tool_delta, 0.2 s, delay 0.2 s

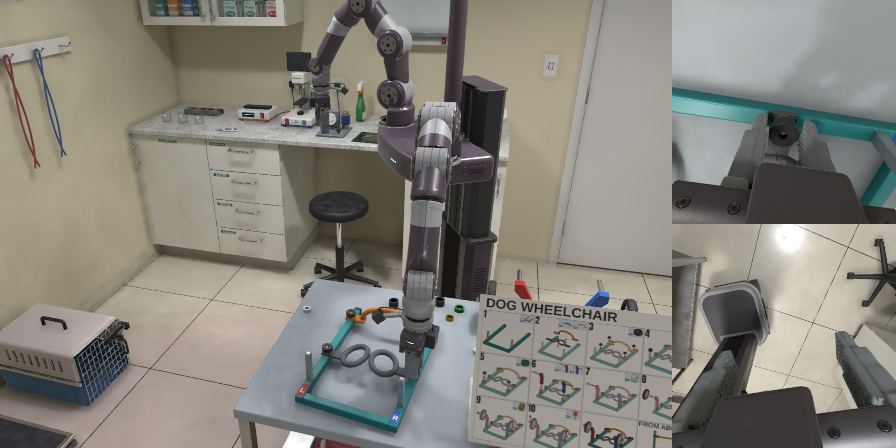R -65 563 1968, 0 100 0, -22 0 97, 94. L 159 852 970, -2 100 0, -41 -1 -91, 32. Base. Camera 898, -1 44 90, 100 2 0

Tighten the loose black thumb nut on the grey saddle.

R500500500 L500499501500501392500 B500500500
